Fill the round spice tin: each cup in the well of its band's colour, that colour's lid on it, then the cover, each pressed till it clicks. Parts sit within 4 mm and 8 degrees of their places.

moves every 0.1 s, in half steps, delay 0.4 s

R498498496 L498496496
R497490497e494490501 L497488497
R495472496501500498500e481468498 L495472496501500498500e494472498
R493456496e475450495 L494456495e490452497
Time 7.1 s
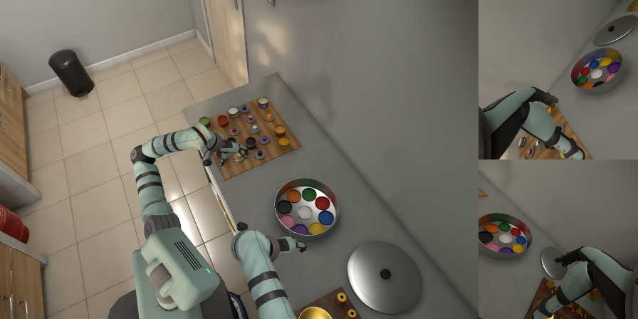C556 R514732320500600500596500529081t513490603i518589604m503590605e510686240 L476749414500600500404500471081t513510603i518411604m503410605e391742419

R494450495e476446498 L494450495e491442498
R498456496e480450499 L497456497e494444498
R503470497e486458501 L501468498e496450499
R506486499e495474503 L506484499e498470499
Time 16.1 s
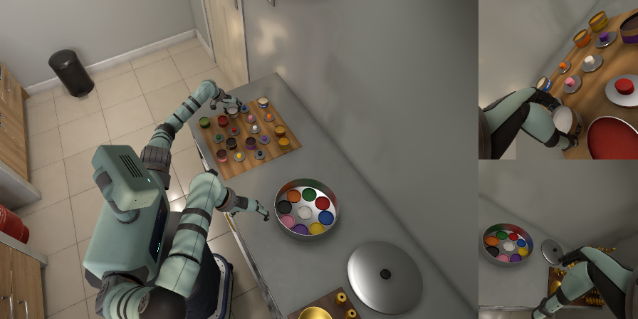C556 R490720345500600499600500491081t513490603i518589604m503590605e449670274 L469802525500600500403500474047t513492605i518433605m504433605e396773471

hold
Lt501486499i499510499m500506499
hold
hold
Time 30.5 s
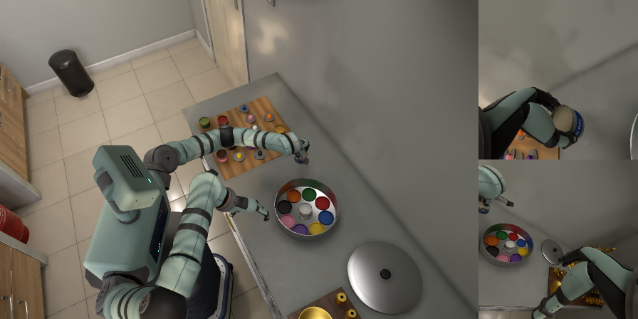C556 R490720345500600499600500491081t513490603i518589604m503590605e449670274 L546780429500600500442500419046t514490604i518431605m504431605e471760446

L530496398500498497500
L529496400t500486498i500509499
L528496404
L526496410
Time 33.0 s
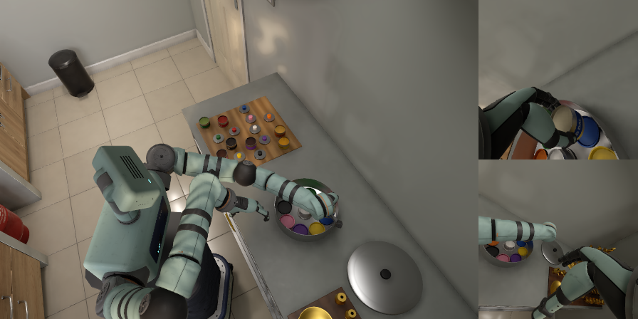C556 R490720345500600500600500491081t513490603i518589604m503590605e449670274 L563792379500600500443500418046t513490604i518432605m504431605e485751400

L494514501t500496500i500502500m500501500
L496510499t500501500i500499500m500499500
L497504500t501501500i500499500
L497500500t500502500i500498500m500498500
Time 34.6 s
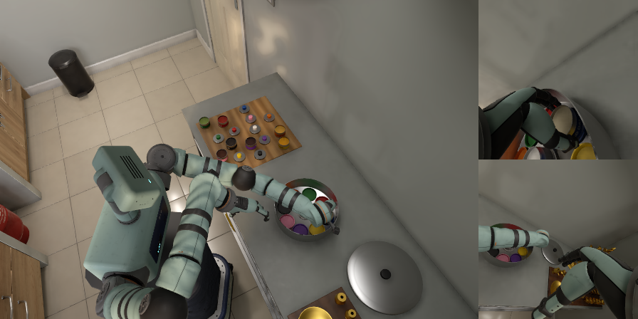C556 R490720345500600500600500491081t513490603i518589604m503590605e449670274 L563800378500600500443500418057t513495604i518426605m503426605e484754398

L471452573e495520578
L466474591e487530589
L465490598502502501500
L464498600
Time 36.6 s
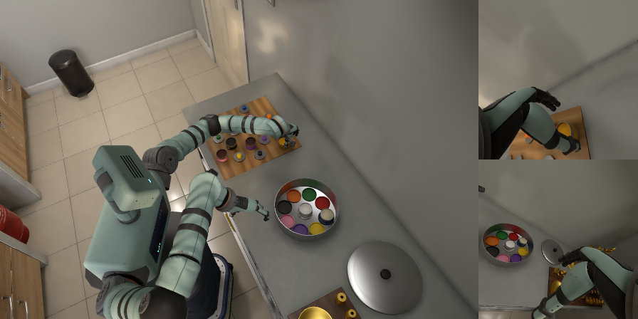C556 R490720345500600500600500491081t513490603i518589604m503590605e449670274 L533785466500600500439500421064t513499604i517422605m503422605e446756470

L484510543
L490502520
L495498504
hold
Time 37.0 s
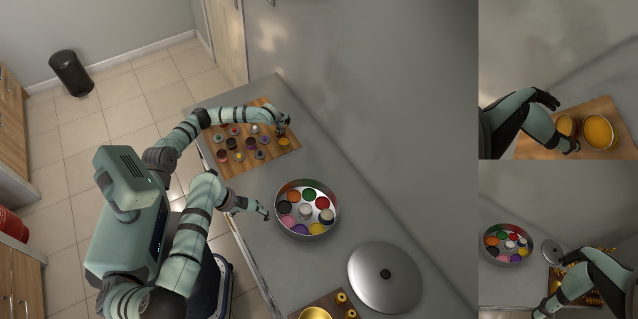C556 R490720345500600500600500491081t513490603i518589604m503590605e449670274 L527790486500600500438500421064t513499604i517422605m503422605e437754475

hold
hold
hold
L500494497
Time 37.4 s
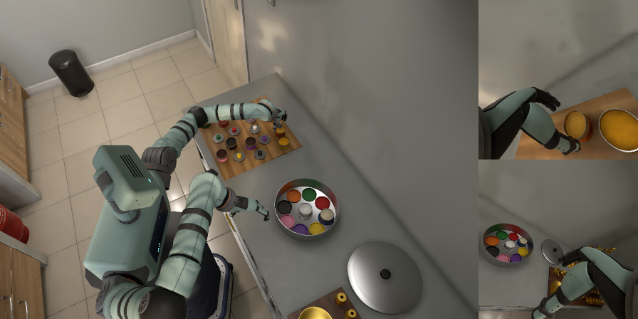C556 R490720345500600500600500491081t513490603i518589604m503590605e449670274 L525792490500600500438500421064t513499604i517422605m503422605e435754476

hold
L498496496
hold
hold
L498512499
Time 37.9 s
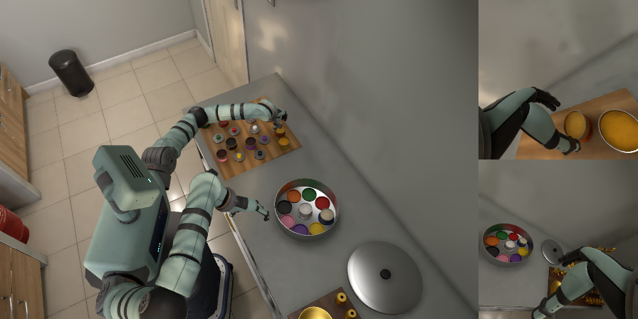C556 R490720345500600499600500491081t513490603i518589604m503590605e449670274 L525791490500600500438500421064t513499604i517422605m503422605e436754476

L500530500t500497500i500502500m500503500
L498538499500502500500t500496500m500501500
L498536499t500491500i500505500m500503500
L498524499t499496500m500504500
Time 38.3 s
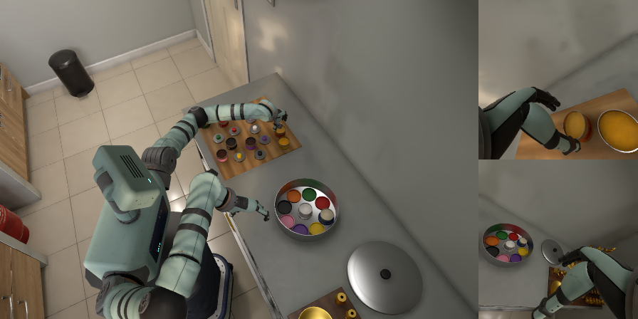C556 R490720345500600499600500491081t513490603i518589604m503590605e449670274 L525793490500600500438500421064t513499604i517422605m503422605e436755475

L498510496t499492500i500508500m500510500
L497502498t500490500i500512500m500512500
Lt500498500i500505500m500505500
Lt500496500i500501500m500498500
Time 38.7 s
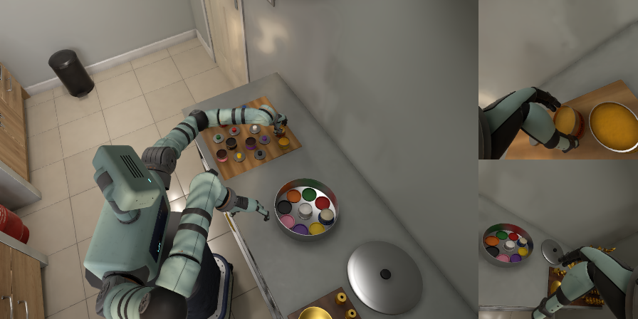C556 R490720345500600499600500491081t513490603i518589604m503590605e449670274 L526801490500600500438500422054t513493604i517427605m503425605e436759474

Lt501490499i500503499m500499499
Lt501486498i500506499m500501499
Lm500503499
Lt500486498i500510499m500506499
Li500511499
hold
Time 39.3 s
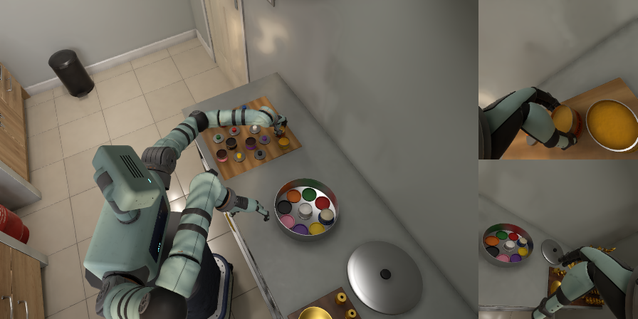C556 R490720345500600500600500491081t513490603i518589604m503590605e449670274 L526802490500600500438500422047t513490605i518430605m503430605e436759474

hold
L498478499
L498456496
L498432489
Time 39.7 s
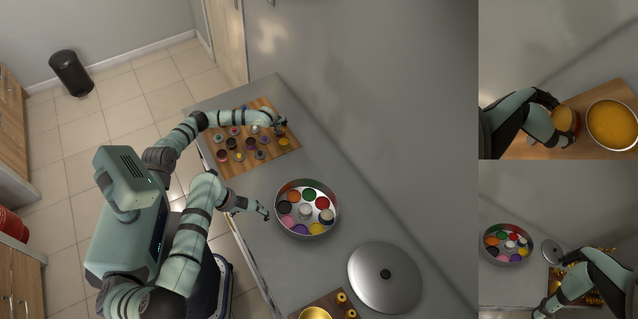C556 R490720345500600499600500491081t513490603i518589604m503590605e449670274 L526802490500600500438500422046t512489604i518430605m503430605e436759474

L499414477500502500500
L501418451500506500500
L503434425500510500500
L506460408500512500500
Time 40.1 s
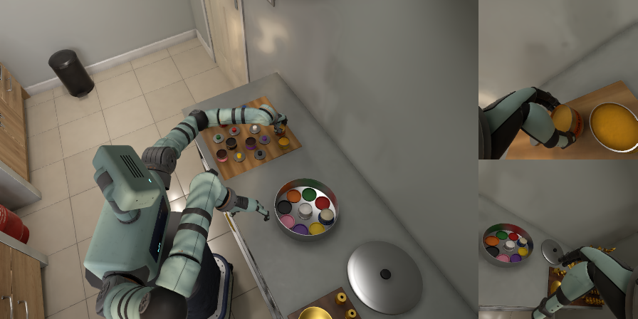C556 R490720345500600499600500491081t513490603i518589604m503590605e449670274 L526794489500600500438500422046t512489604i518431605m503430605e436756475

L507482399500512500500
L507492396500514500500
L507496396500514500500
L506498393497514500500
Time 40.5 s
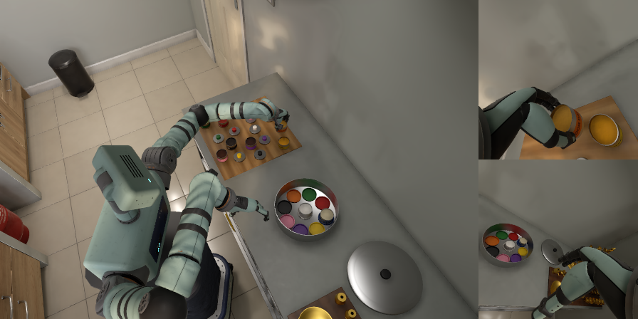C556 R490720345500600499600500491081t513490603i518589604m503590605e449670274 L527781477501600500434501425046t512489604i518431605m503430605e439751475

L506496393497514500500
L507496396500514500500
L507498396500514500500t502486498i499510499
L505498395500514500500e548522451
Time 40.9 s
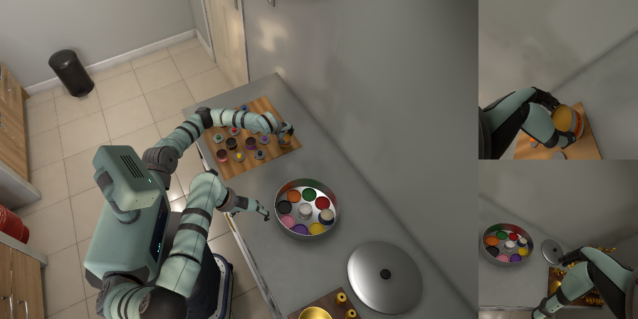C556 R490720345500600499600500491081t513490603i518589604m503590605e449670274 L529780454500600501426501432046t512489604i518431605m503430605e447754470

L505496395498514499500e549522447
L505496398497512500500
L505498405499512502500
L504496426500510500500
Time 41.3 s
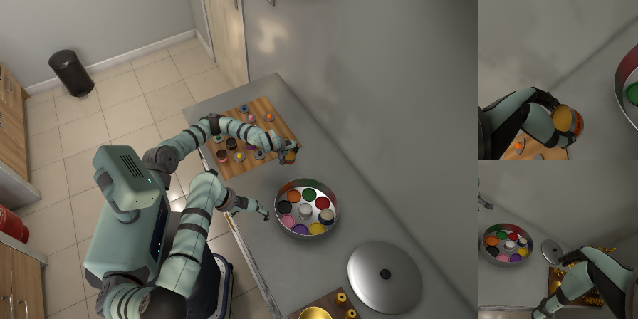C556 R490720345500600499600500491081t513490603i518589604m503590605e449670274 L531780431500600501420501441046t513489604i518430605m503431605e458758461

L501496448500506500500
L499496474498504499500
L499496492
hold
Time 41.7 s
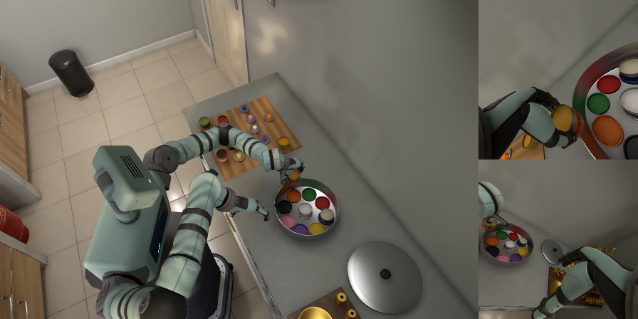C556 R490720345500600499600500491081t513490603i518589604m503590605e449670274 L533781408500600501414500449046t513489604i518430605m503431605e467760451

hold
hold
Lt500486498m501505499
L496504499
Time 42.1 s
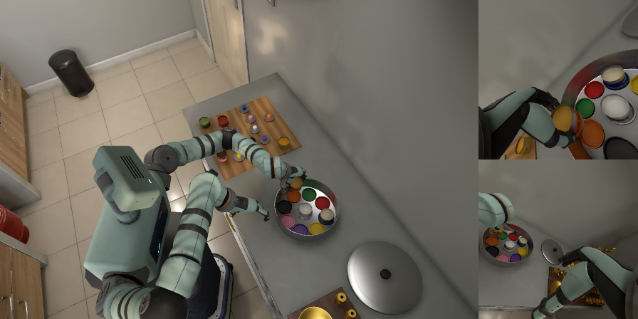C556 R490720345500600499600500491081t513490603i518589604m503590605e449670274 L533781405500600500413500451046t513489604i518430605m503431605e469760449

L496518499
L496536499
L496556499
L497562498
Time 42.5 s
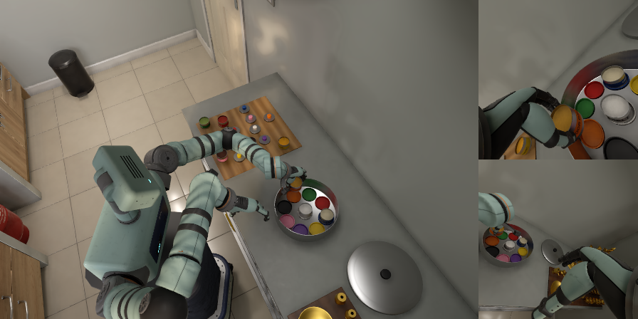C556 R490720345500600500600500491081t513490603i518589604m503590605e449670274 L533781405500600500413500450046t513489604i518430605m503431605e468760449

L497552498
L498538499
L498526499
L497518498t500493500i499505500m500503500
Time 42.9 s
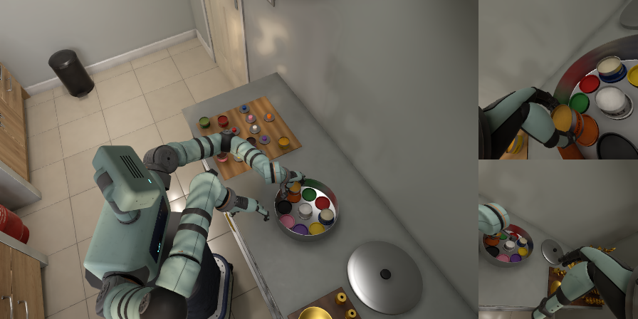C556 R490720345500600499600500491081t513490603i518589604m503590605e449670274 L533793405500600500413500451046t513489604i518430605m504431605e465766449

L497512498t501500500i500501500m500501500
L498506499t500501500i500499500m500499500
L498502499t500501500i500498500m500498500
Lt500501500i500497500m500497500
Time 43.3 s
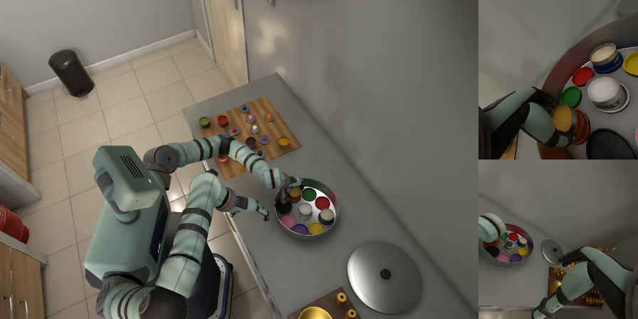C556 R490720345500600499600500491081t513490603i518589604m503590605e449670274 L533801405500600500413500450046t513489604i518430605m504431605e463769448

Lt500502500i500497500m500497500
Lt500503500i500497500m500497500
Lt500504500i500499500m500499500
hold
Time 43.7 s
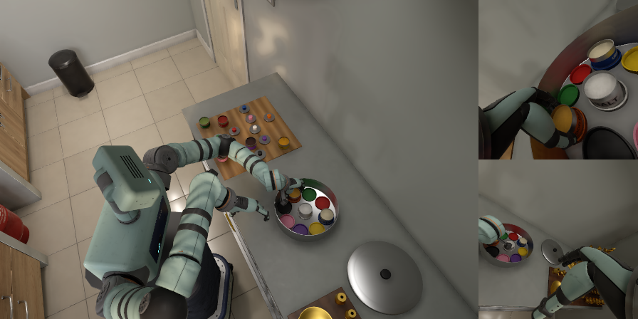C556 R490720345500600499600500491081t513490603i518589604m503590605e449670274 L533802405500600500413500451054t513493604i518426605m503427605e463770448

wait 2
L497488498
L497470498
L497444500t499504500i500496500m500496500
L495418504
L477420518500498500500
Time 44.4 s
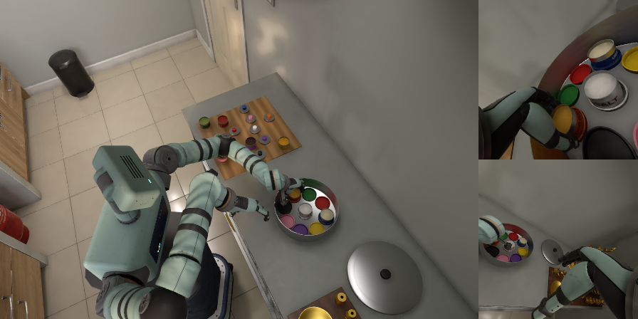C556 R490720345500600499600500491081t513490603i518589604m503590605e449670274 L533802405500600500413500450057t513495604i518426605m503427605e463770448

L451442546502496501500t500501500
L433468568502496501500m500499500
L426484577500494500500
L425494579499494502500
